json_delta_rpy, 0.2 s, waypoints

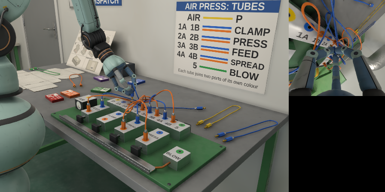R 347 -233 105, 3 -69 -73, 7 -72 69, 11, tips 0 -17 147, 10 -2 143, -12 3 146. Base. Camera -382 -778 406, 78 52 -34, 55 -83 0

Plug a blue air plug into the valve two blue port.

{"arm": {"position": {"x": -0.6, "y": -2.8, "z": -2.0}, "rotation": {"roll": -0.1, "pitch": -0.5, "yaw": 0.0}, "grip": 0.00, "thumb": {"thumb_x": 0.0, "thumb_y": 0.1, "thumb_z": 0.0}, "index": {"index_x": -14.0, "index_y": 1.3, "index_z": -6.4}, "middle": {"middle_x": 15.7, "middle_y": -4.4, "middle_z": -8.6}}, "base": {"forward": -0.1, "left": -0.1, "turn_left": 0.0}}
